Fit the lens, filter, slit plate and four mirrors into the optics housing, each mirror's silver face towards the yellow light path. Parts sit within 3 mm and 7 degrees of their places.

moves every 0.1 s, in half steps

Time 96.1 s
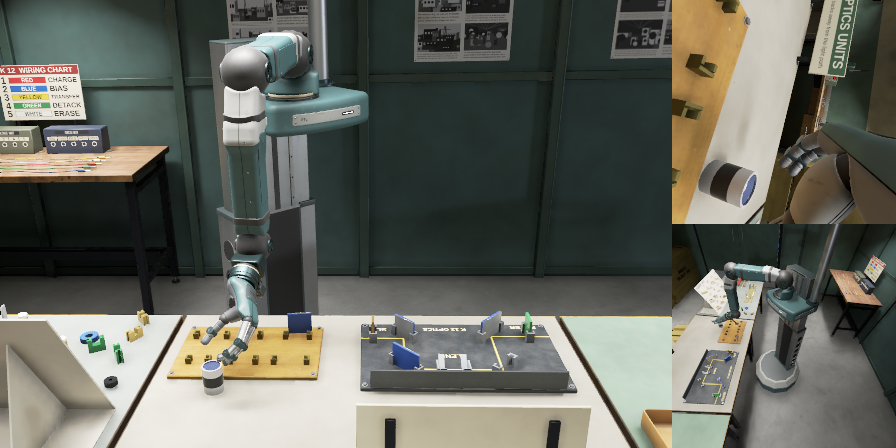C521 R439658509436561453559499419068t515505624i521588625m504588625e455534563

R488512497
R496502500
hold
hold
R501508498t500506500i500495500m500495500
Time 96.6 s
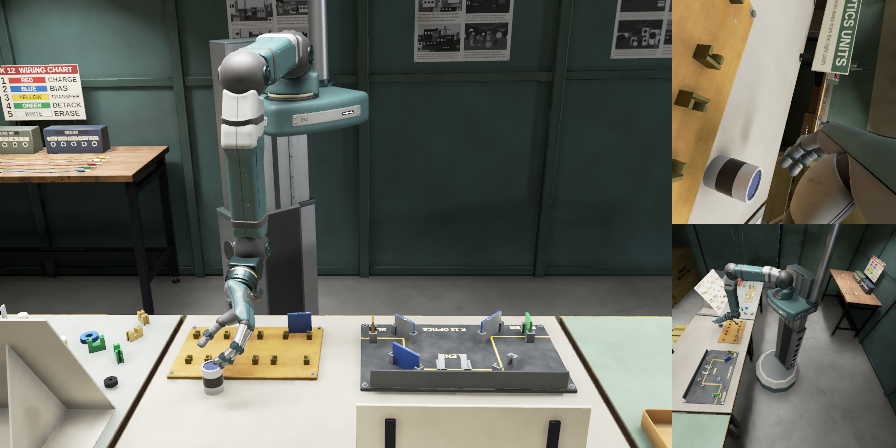C521 R437659509435560453558500419068t515505624i521588625m504588625e454536563

R501518498
R503532499i500495500m500495500
R502542501t500504500i500495500m500495500
R502548501t500504500i500495500m500495500
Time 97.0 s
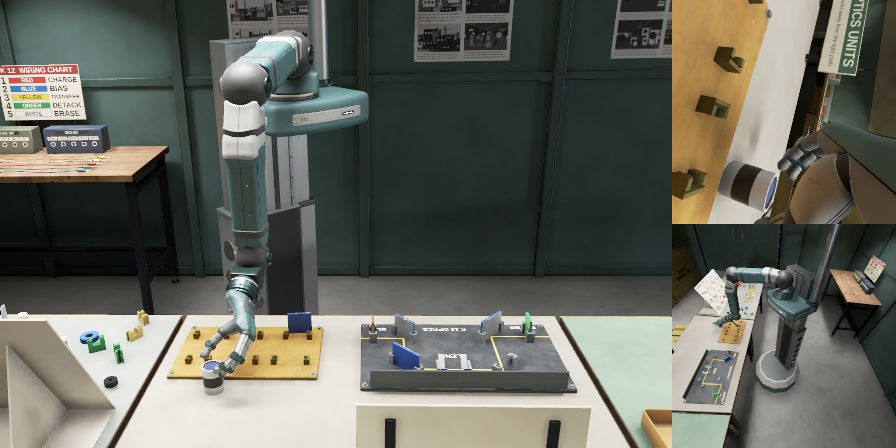C521 R438664509436561453559500419057t515510624i521582625m504583625e454543563

R500546500t500504500i500495500m500495500
R500534500t500504500i500495500m500495500
R502522501t500504500i500495500m500495500
R503510499t500504500i500495500m500495500
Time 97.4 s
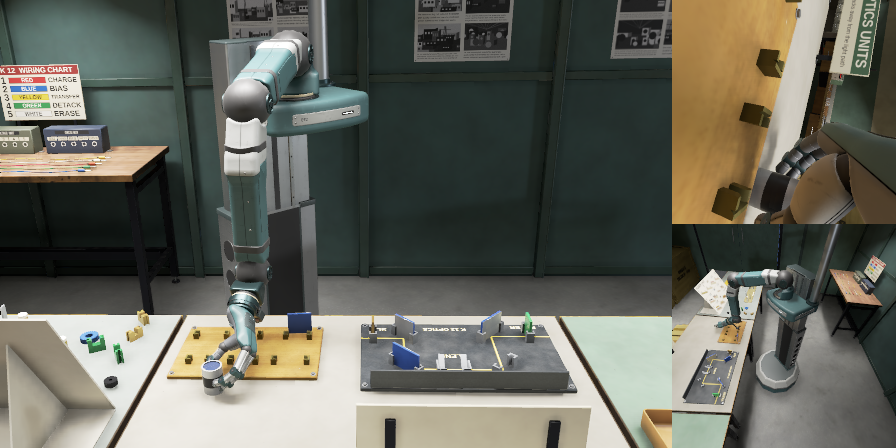C521 R437673509435560453558500419044t515516624i521575625m504575625e454551564

Rt500504500i500495500m500495500
Rt500504500i500495500m500495500
Rt500504500i500495500m500495500
Rt500501500i500499500m500499500
Rt501506499i500497499m500499499
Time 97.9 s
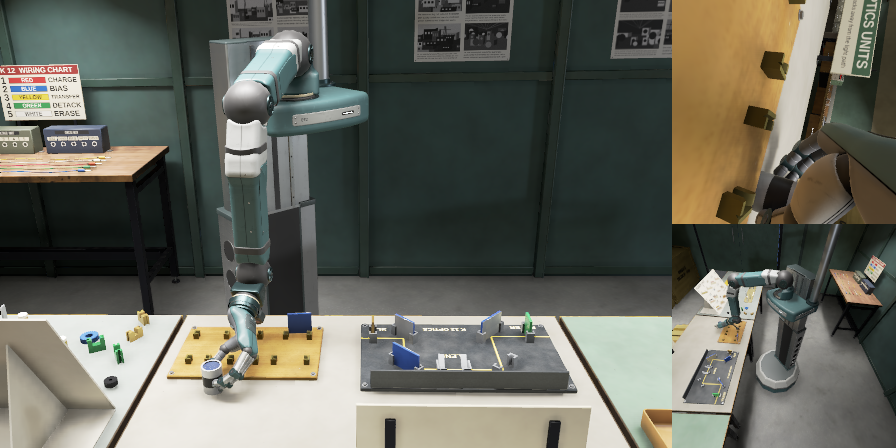C521 R438674509436561453559500419036t515519625i521570626m504570625e454551564

Rt501513498i500493498m500497499
Rt501517496i500490497m500495498
hold
Rt501516497i499489498m500494499
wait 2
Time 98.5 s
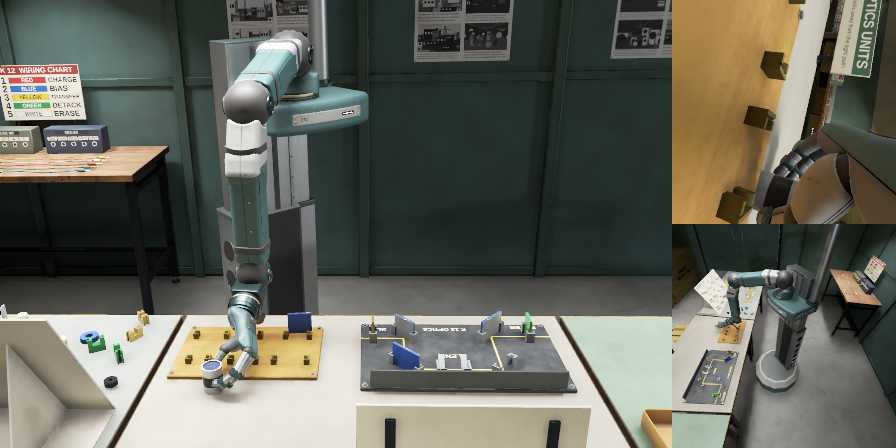C521 R438674509436561453559500419033t515521624i521569626m504570626e454551564

hold
R500484500
R500464500
R500440500
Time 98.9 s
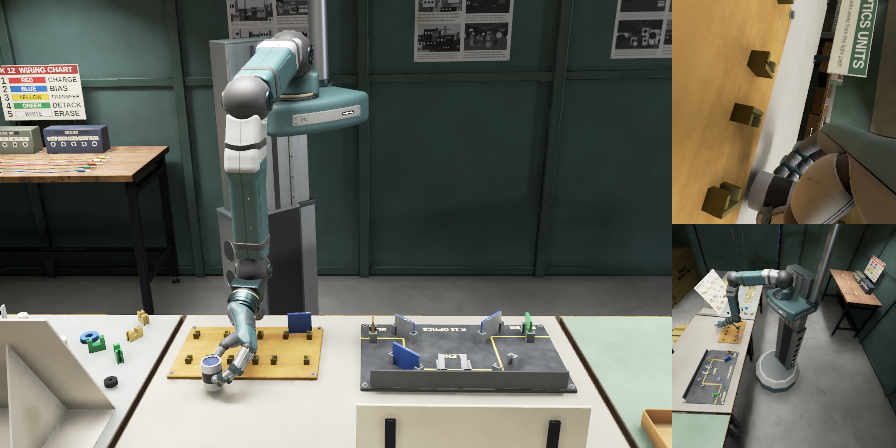C521 R438671509436561453559500419033t515521624i521569626m504569626e454547564

R502422501
R511416502499500497500
R522420502498500492500
R540444504496502483500
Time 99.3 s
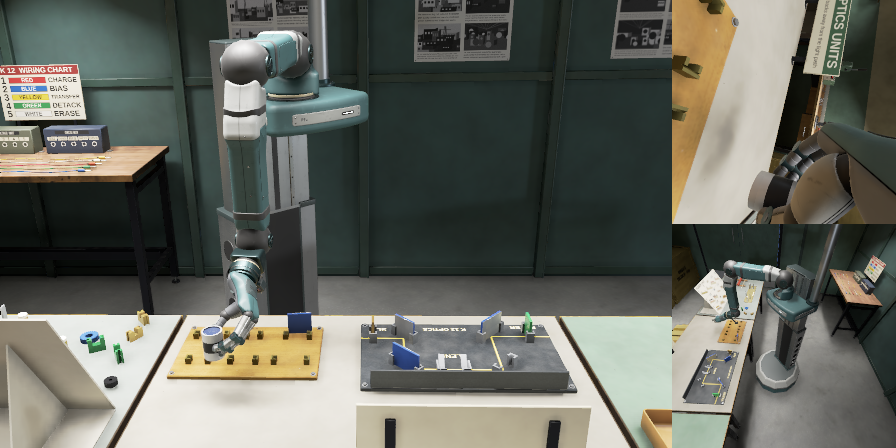C521 R441652509438562453559497419033t515521624i521569626m504569626e456529563

R558470505496502476500
R574486506496504469500
R585494508496504465500
R589496508496502465500
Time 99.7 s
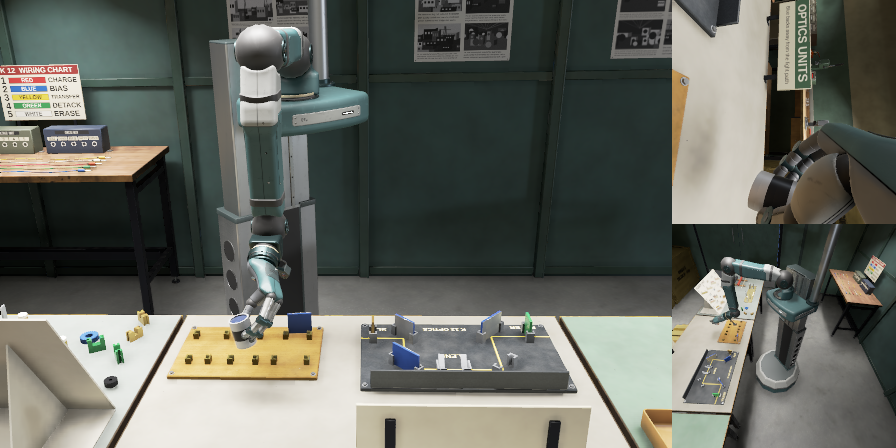C521 R457649511452573452554482418033t515521624i521569626m504569626e464524562

R590496506499502464500
R590498506500502462500
R589498508500502462500
R591498509502502463500
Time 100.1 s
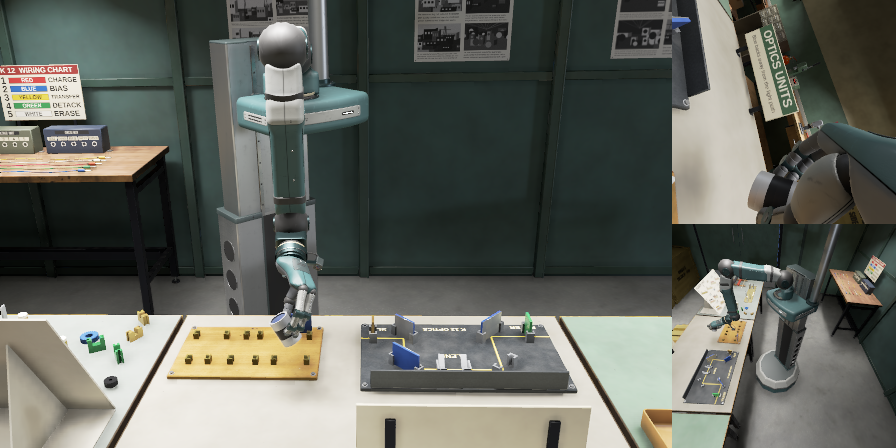C521 R477648512473584452545467417033t515521624i521569626m504569626e475524562

R590496506503502464500
R590498506503502464500t500516496
R589498508504502463500
R589498508506502464500
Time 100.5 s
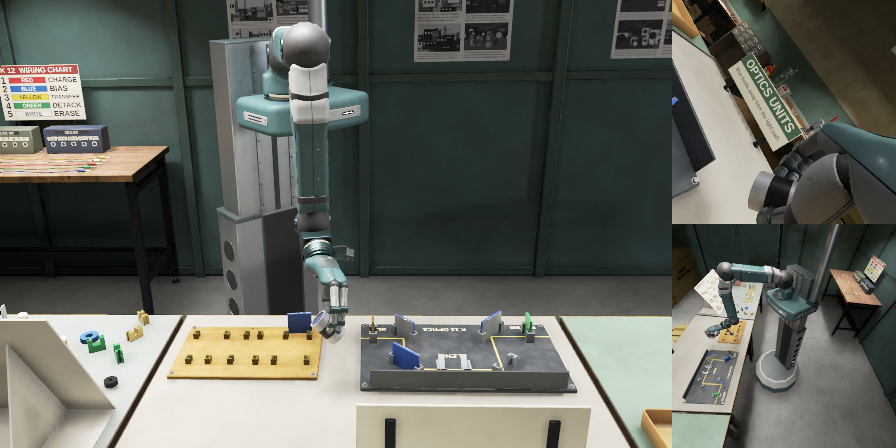C521 R497648514496589455533459415033t515521624i521569626m504569626e486524563

R590498506508502465500
R589498508509502463500
R589498508510502464500
R587500507510502464500
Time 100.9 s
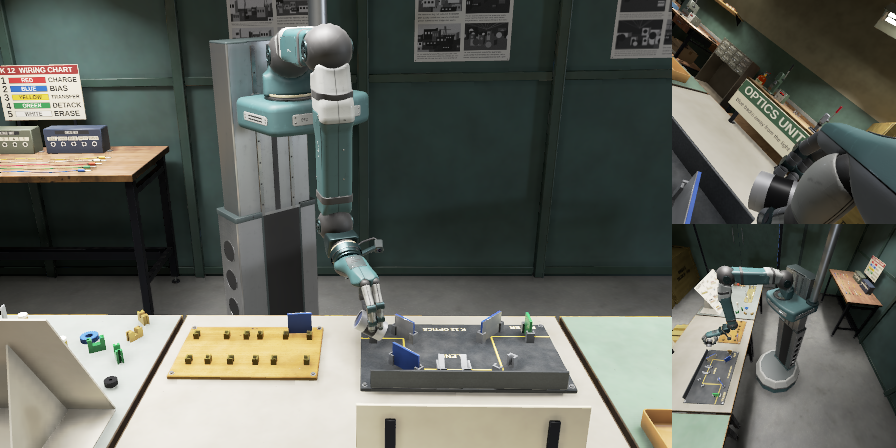C521 R517648515520590461519458412033t515520624i521569626m504569626e496525566

R588500505512504465500
R587500507514504466500
R587500507514504466500
R587502507514504466500
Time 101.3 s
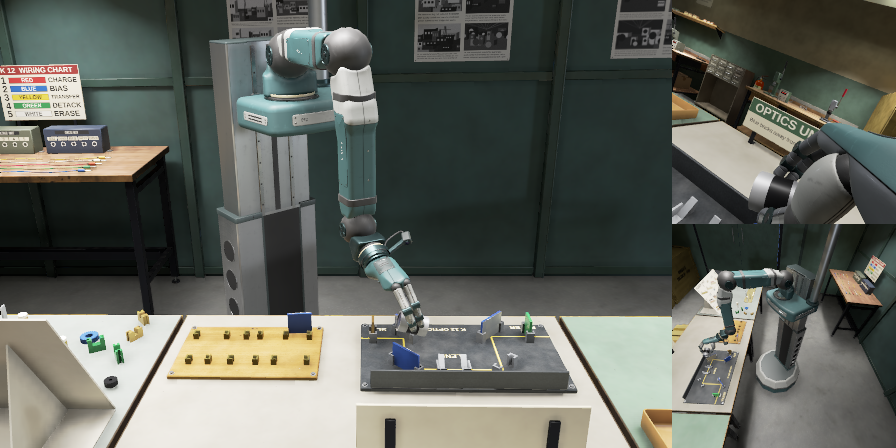C521 R537648517542585469506463407033t514520624i521569626m504569626e505527569

R583506507514502469500
R567522506511502474500
R552538504510502480500
R533550504507502488500i500490497m500494497
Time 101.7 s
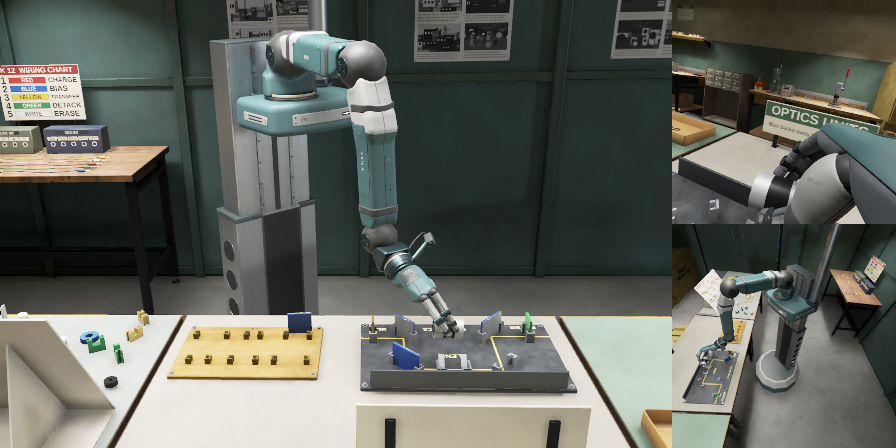C521 R553653518558578475497472404033t514520624i521569626m504569626e512535573

R517554503503500495500
R506544501499500497500
R500528500
R498512499
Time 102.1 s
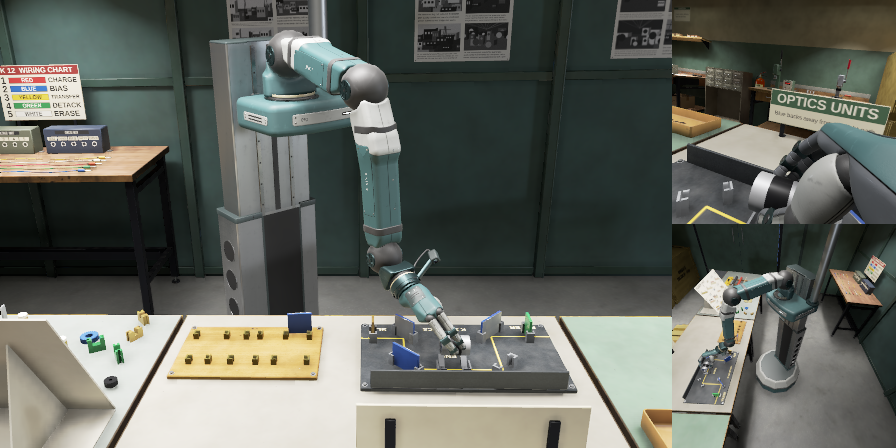C521 R556662518560576476496473404033t514520624i521568625m504569625e513546574

hold
hold
hold
R498506499504502500500
R498512499507502500500
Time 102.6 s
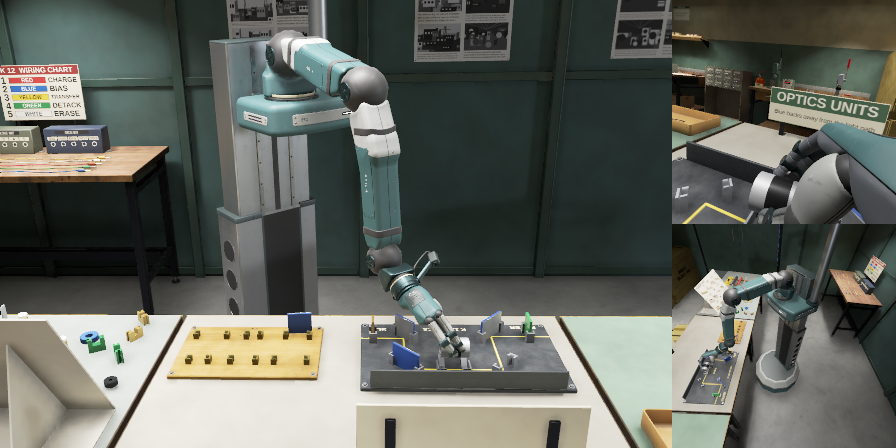C521 R555663518560577477496474403033t514520624i521568625m504569625e513546574

R500512500507502500500
R500512500506502499500
R499512502t502517497m501495499
R497512501
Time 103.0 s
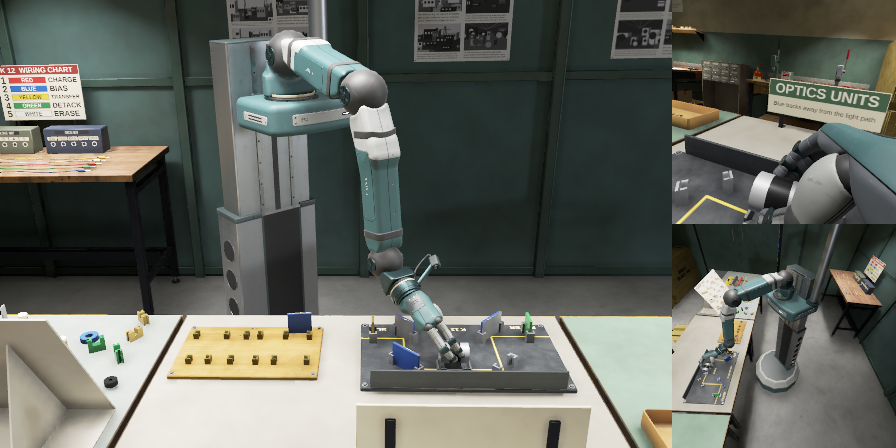C521 R555666518560577479494478403033t514520624i521568625m504569625e513548574

R498514499
R500514500
R500512500
R499512502
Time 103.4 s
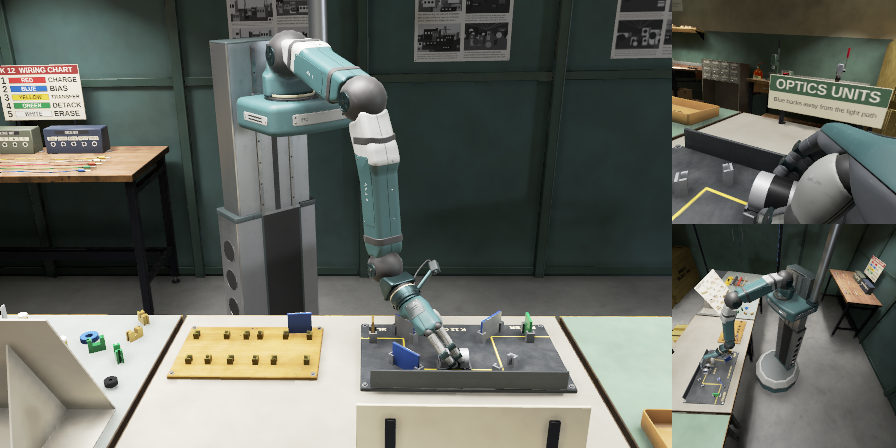C521 R555669518560577479494478403033t514520624i521568625m505569625e512551575

hold
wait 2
R500500500t501508499i500495499m500497499
Rt500499500i500499500m500499500
Rt500498500i500502500m500502500
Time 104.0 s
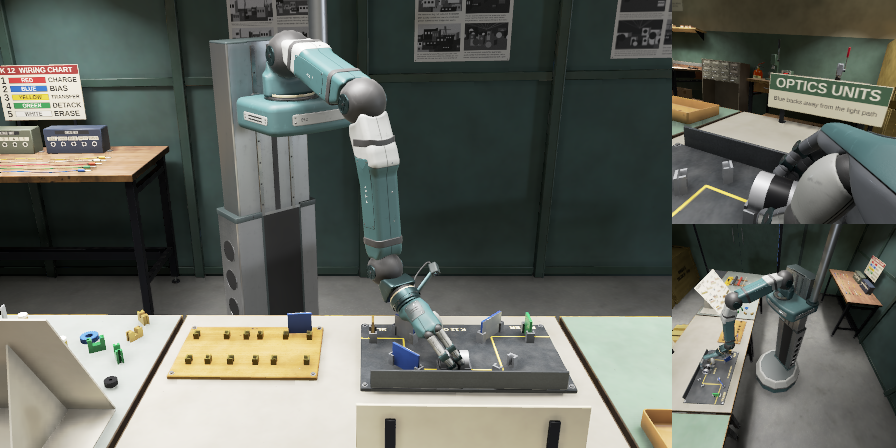C521 R555670518560577479494478403035t515519624i521569625m504570625e512552575

Rt500496500i500504500m500504500
Rt500493500i500510500m500510500
Rt500495500m500508500
Rt501498500
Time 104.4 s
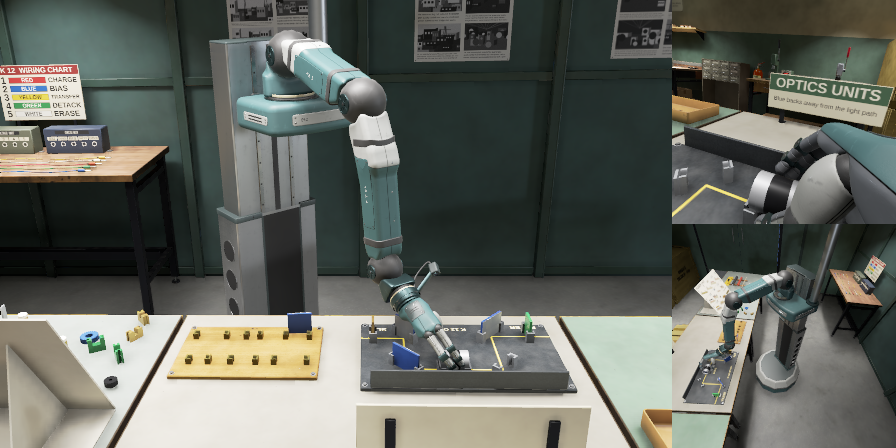C521 R555670518560577479494478403050t514513624i521578626m504578626e512552575

hold
hold
Rt500501500
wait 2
R500484500t500505500i500495500m500495500
R500464500
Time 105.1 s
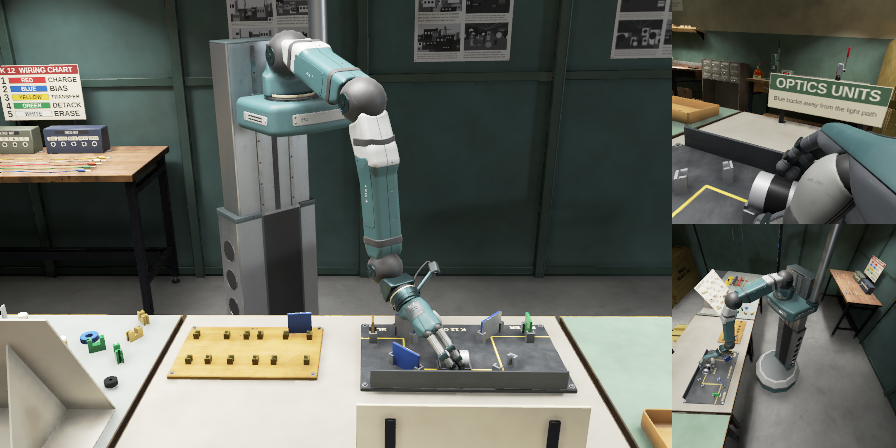C521 R555669518560577479494478403048t515515624i521578626m504579626e512551575

R494440501t500505500i500495500m500495500
R490426505501500503500t500504500i500495500m500495500
R475434513500498507500t500501500i500499500m500499500
R458454523499498513500t500506499i500496499m500498499
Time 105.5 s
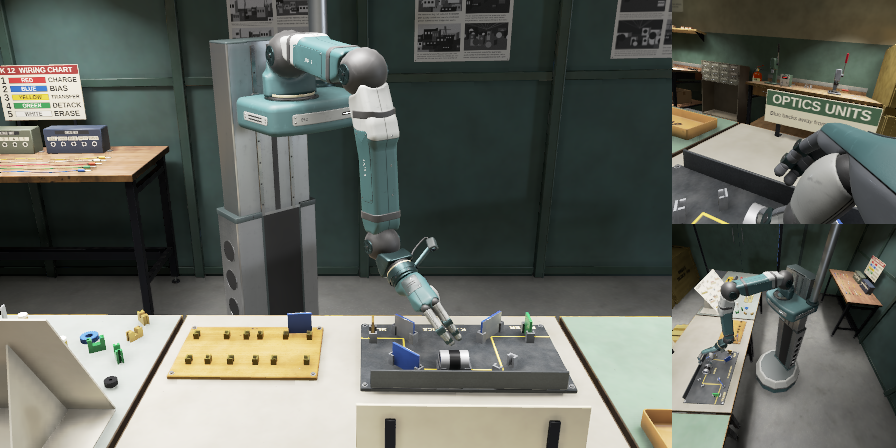C521 R552655520558579479495478403037t515520625i521572626m504572626e512535573

R437478534500498519500t500502500i500498500
R421492540500498523500t500507499i500494499m500496499
R413498542501498524500t500502500i500499500m500499500
R409500545503498525500t500498500i500502500
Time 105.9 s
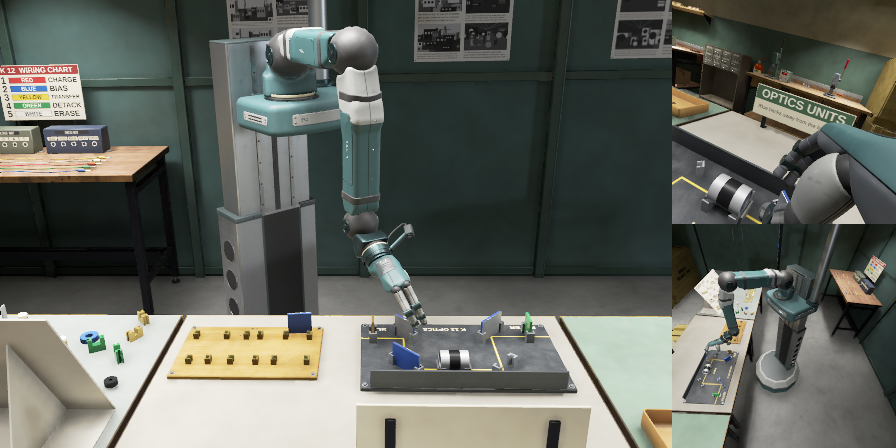C521 R535652528545587480500478403028t515526624i521568625m505570624e507526570

R408500547503498525500
R408500547503498525500
R406500545503498525500
R407500544506500525500
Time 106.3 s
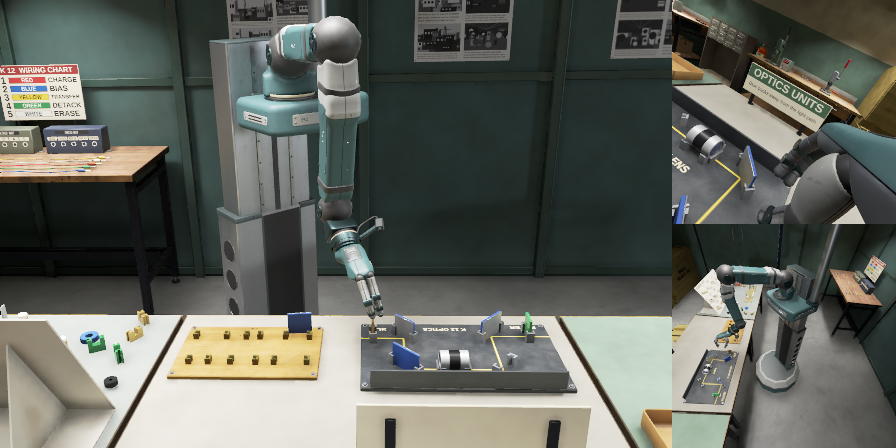C521 R517652537530594482505480402034t515522624i521571625m504571625e497521567

R407500544507500523500
R404500544507502523500
R405502543508502521500
R408506542510502522500
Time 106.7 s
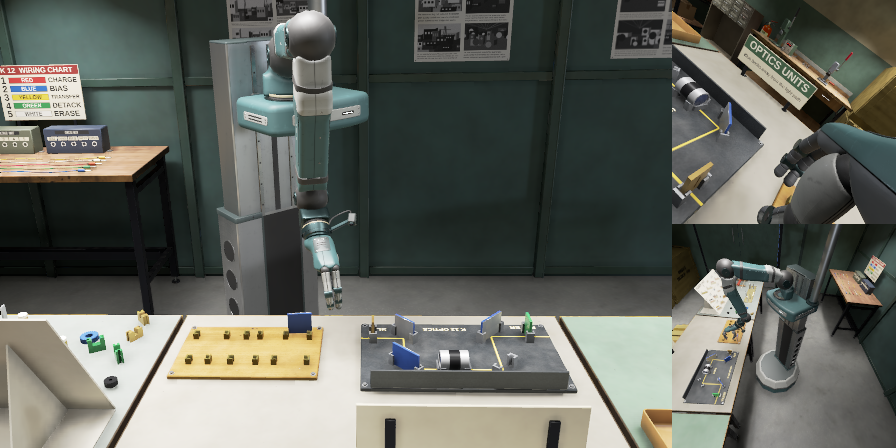C521 R493652549511599487508486401034t515522624i521571625m504571625e485519564

R418518538510504518500
R432530531508504514500
R452532520505502510500
R471524513503502507500
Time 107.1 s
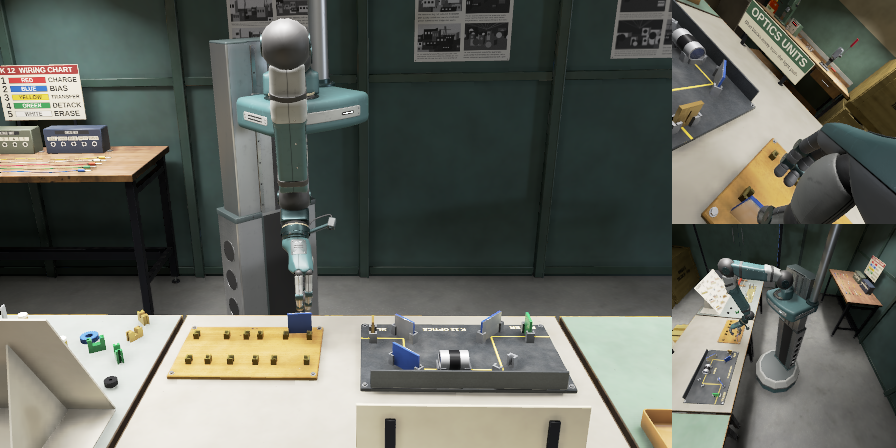C521 R478658556499600493507493400034t515522624i521571625m504571625e474523562

R484512507
hold
hold
hold
